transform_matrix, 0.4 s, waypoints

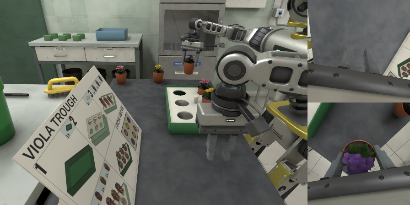R 319 -429 129, 12 13 -98, 73 -69 0, 67. L 469 320 151, 0 0 -100, 99 -12 0, 25. Base. Camera 658 640 466, -11 -87 -47, -99 12 1
right matrix: 0.677 0.726 0.121 0.319 0.715 -0.688 0.126 -0.429 0.175 0.001 -0.985 0.129; gripper: 0.067
left matrix: 0.123 0.992 -0.003 0.469 0.992 -0.123 0.003 0.320 0.003 -0.003 -1.000 0.151; gripper: 0.025
base: 0.000 0.000 0.000

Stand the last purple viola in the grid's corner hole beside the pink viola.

right matrix: 0.677 0.726 0.121 0.383 0.715 -0.688 0.125 -0.299 0.174 0.002 -0.985 0.135; gripper: 0.064
left matrix: 0.122 0.992 -0.003 0.469 0.992 -0.122 0.002 0.320 0.002 -0.004 -1.000 0.151
